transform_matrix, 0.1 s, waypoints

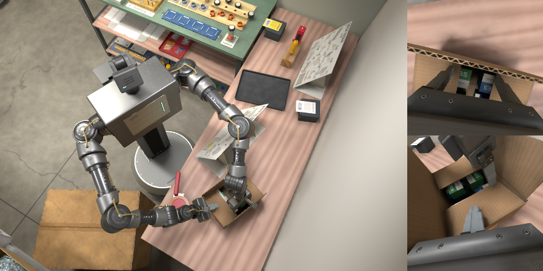R 604 28 892, 24 75 -62, 95 -31 0, 0. L 679 136 888, 26 2 -96, 3 -100 -1, 93. Base. Camera 753 -125 2342, -32 22 -92, 60 80 -2
right matrix: 0.190 0.951 0.244 0.604 0.587 -0.309 0.748 0.028 0.787 0.002 -0.616 0.892; gripper: 0.000
left matrix: 0.965 0.030 0.262 0.679 0.026 -0.999 0.018 0.136 0.262 -0.010 -0.965 0.888; gripper: 0.093
base: 0.000 0.000 0.000

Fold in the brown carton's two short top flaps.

right matrix: 0.187 0.951 0.247 0.604 0.587 -0.310 0.748 0.028 0.788 0.005 -0.615 0.889
left matrix: 0.965 0.028 0.260 0.680 0.027 -1.000 0.008 0.133 0.260 0.000 -0.966 0.886; gripper: 0.092
base: 0.001 0.000 0.000
